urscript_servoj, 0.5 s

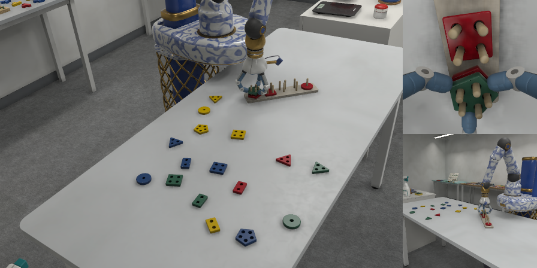R joints -19 43 -35 140 82 23 -23, 334 -70 28, -1 -1 -100, 39 -92 0, 43, tips 0 -29 132, 26 14 133, -27 15 133. Torso joints 538. Base. Camera 1299 -1120 833, -64 51 -57, 66 75 -7
servoj([-0.3363, 0.7497, -0.6148, 2.4463, 1.4385, 0.4011, -0.4032])
rq_move(177)
set_thumb([0.000, -0.029, 0.132])
set_index([0.026, 0.014, 0.133])
set_middle([-0.027, 0.015, 0.133])
set_torso([0.538])
set_base([0.000, 0.000, 0.0000])

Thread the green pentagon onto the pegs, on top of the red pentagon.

servoj([-0.3211, 0.7642, -0.5956, 2.4422, 1.4788, 0.3948, -0.4411])
rq_move(164)
set_thumb([0.000, -0.033, 0.133])
set_index([0.031, 0.016, 0.135])
set_middle([-0.030, 0.017, 0.135])
